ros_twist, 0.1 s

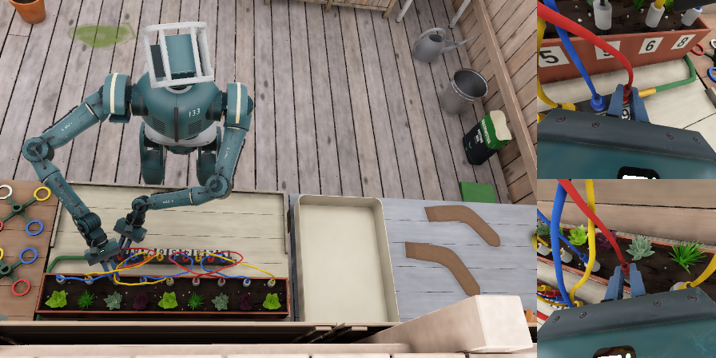R 621 -196 165, 70 38 -61, 48 -88 -1, 12. L 508 -195 81, 69 -37 -62, -47 -88 1, 12. Base. Camera 1037 92 1775, -45 15 -88, 3 99 16

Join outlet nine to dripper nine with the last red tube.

right_twist: {linear: {x: 0.000, y: -0.001, z: -0.053}, angular: {x: 0.00, y: 0.00, z: 0.00}}
right_gripper: {position: 0.000}
left_twist: {linear: {x: -0.003, y: -0.003, z: -0.053}, angular: {x: 0.00, y: 0.00, z: 0.00}}
left_gripper: {position: 0.000}
cmd_vel: {linear: {x: 0.000, y: 0.000}, angular: {z: 0.00}}
